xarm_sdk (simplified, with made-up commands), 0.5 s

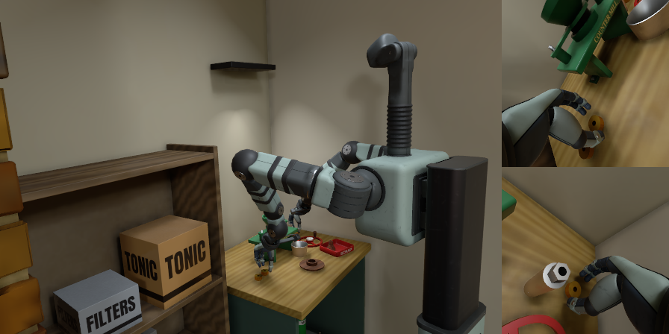R 667 -210 33, 0 0 -100, 97 -24 0, 40, tips 13 13 104, 20 65 105, 5 66 105, -8 34 55. L 481 145 32, 0 1 -100, -99 12 0, 41, tips 13 -12 104, 20 -66 105, 5 -65 105, -8 -34 55. Base. Camera -462 957 639, 76 -62 -18, -64 -77 -5
right.set_servo_cartesian([666.7, -210.2, 32.7, -179.8, -0.1, 76.2])
right.set_gripper_position(420)
right.move_thumb(12.5, 13.0, 104.2)
right.move_index(19.8, 65.3, 105.4)
right.move_middle(5.1, 65.7, 105.3)
right.move_ring(-8.3, 33.6, 55.5)
left.set_servo_cartesian([481.0, 145.0, 31.8, -179.9, 0.8, -96.8])
left.set_gripper_position(429)
left.move_thumb(13.0, -12.4, 104.3)
left.move_index(20.0, -65.8, 105.1)
left.move_middle(4.8, -65.5, 105.2)
left.move_ring(-8.1, -33.9, 55.1)
base.move(0.0, 0.0, 0.0)

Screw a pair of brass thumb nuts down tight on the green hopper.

right.set_servo_cartesian([666.3, -210.5, 15.9, -179.8, -0.1, 76.3])
right.move_thumb(12.4, 13.1, 104.2)
right.move_ring(-8.2, 33.6, 54.8)
left.set_servo_cartesian([481.8, 145.7, 14.6, -179.9, 0.8, -96.8])
left.set_gripper_position(431)
left.move_thumb(13.0, -12.5, 104.3)
left.move_middle(4.7, -65.5, 105.1)
left.move_ring(-8.1, -33.8, 55.0)
